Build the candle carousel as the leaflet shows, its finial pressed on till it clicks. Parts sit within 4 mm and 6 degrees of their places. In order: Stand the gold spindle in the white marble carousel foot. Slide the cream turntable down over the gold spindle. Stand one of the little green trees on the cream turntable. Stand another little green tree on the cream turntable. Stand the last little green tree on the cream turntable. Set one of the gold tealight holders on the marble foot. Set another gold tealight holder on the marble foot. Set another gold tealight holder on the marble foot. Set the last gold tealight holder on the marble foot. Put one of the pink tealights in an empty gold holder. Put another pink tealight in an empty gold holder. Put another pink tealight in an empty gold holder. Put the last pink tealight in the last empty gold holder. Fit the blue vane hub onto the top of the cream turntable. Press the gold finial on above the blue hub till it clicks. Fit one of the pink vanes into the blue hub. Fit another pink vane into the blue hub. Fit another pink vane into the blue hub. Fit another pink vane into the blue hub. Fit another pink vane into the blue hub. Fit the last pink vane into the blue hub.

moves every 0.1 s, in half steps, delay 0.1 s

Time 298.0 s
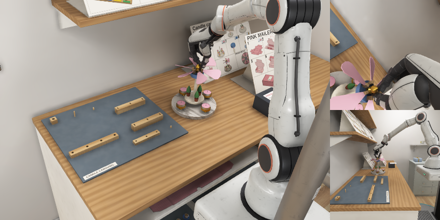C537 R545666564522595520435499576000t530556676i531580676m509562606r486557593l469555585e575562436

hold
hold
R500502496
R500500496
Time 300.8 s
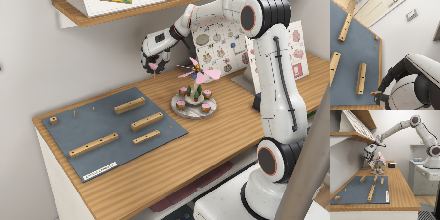C537 R491671551495593536401501484000t530556676i531581676m509562606r486557593l470555585e563570447

R409572473500454502500
R411570474502456504500
R417568476502460504500
R419568476500464504500
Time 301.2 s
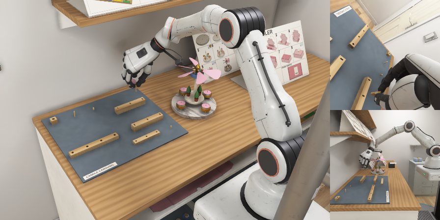C537 R471686546483593534412501452000t530556676i531581676m509562606r486557593l469555585e553582458

R430560479500474504500
R442552482500482504500
R458538484
R475528488500498502500
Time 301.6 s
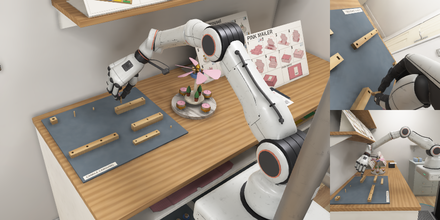C537 R455699542476592530422500437000t530556676i531581676m509562606r486557593l470555585e542597465

R487516493
hold
hold
hold
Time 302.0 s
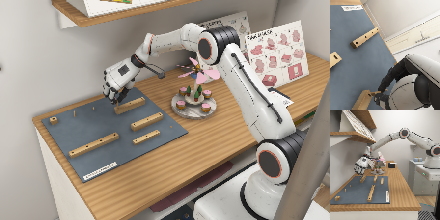C537 R453701541476592530422500437000t530556676i531581676m509562606r486557593l470555585e541599465

hold
hold
hold
R504498500
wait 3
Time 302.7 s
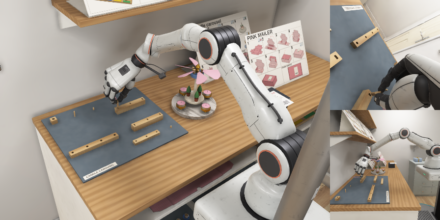C537 R453701541476592530422500437000t530556676i531581676m509562606r486557593l470555585e541599465

R502502500502500504500
R504506500505500508500
R506508497
R504506498502500504500
